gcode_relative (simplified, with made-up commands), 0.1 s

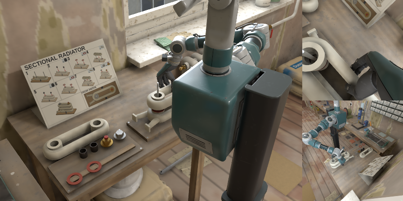R 436 -341 93, -42 12 -90, 91 12 -40, 22, tips 14 25 124, 21 64 127, 4 59 125, -16 53 117, -32 70 109. Base. Camera -272 679 941, 50 -63 -59, -79 -62 -1

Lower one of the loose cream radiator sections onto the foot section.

G91 G1 X0.2 Y-1.0 Z-3.3 A0.0 B0.0 C0.0 S6.5
